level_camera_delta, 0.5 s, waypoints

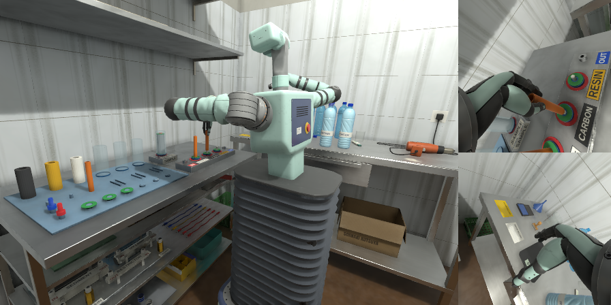R 316 79 1458, 0 100 1, 11 -1 99, 81, tips 13 -10 103, 18 89 104, 3 90 105. L -118 229 1254, -1 100 3, 48 3 -88, 11, tips 13 -28 104, 20 -50 105, 5 -52 105. Base. Camera 393, 1 26 97, 100 -3 0

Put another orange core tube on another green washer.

R500500500500500500500 L500517500500500501489t500488496i499506498m500507497 B500500500
